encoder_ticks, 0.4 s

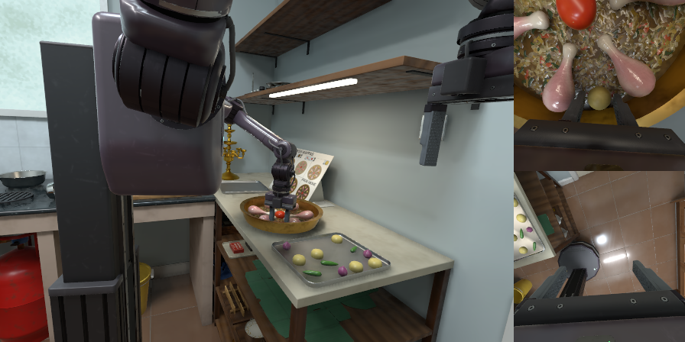R joints -14 139 28 113 -72 45 139, 421 -291 374, 0 0 -100, 0 -100 0, 110. L joints 93 72 -123 111 -62 -10 1, 373 348 32, 0 0 -100, 82 -57 -1, 46. Torso joints 779. Base. Camera 120 -542 410, 17 97 -19, 99 -16 5
1894,3633,2364,3338,1224,2564,3633,110,3107,2873,650,3314,1347,1937,2063,46,779,0,0,2048

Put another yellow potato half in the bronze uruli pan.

1893,3633,2364,3337,1224,2564,3633,110,3172,2882,712,3375,1230,1976,2127,46,779,0,0,2048
